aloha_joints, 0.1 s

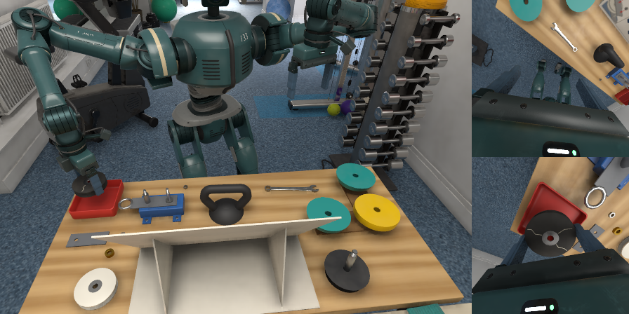R joints 42 120 -69 122 -82 59 -107, 226 -506 86, 1 0 -100, 93 37 1, 90. L joints 110 31 -81 101 -68 106 -106, 404 103 311, 0 0 -100, 0 -100 0, 110. Torso joints 378. Base. Camera 935 -423 655, -68 38 -63, 49 87 0
[1.926, 0.549, -1.408, 1.762, -1.195, 1.842, -1.850, 1.00, 0.739, 2.099, -1.205, 2.134, -1.424, 1.036, -1.875, 0.81, 0.378, 0.000, 0.000, 0.000]

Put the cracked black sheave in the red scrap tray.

[1.926, 0.549, -1.409, 1.762, -1.195, 1.842, -1.850, 1.00, 0.730, 2.084, -1.217, 2.134, -1.445, 1.017, -1.859, 0.72, 0.378, 0.000, 0.000, 0.000]
